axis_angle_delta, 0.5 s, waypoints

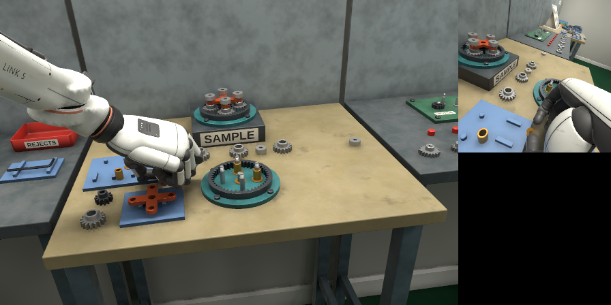R 632 -158 863, 33 2 -94, 12 -99 2, 9, tips 24 45 154, 25 88 156, 9 62 105, -14 57 94, -30 55 85. Base. Camera -70 -291 1289, 88 1 -47, -2 -100 -6

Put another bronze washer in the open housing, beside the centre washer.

position: -0.1 0.0 -0.5; rotation: -0.46 0.89 0.00 0.8; gripper: 1.0; thumb: 0.0 -0.1 0.0; index: 0.0 0.1 0.0; middle: 0.0 0.0 0.0; ring: 0.0 0.0 0.0; little: 0.0 0.0 0.0
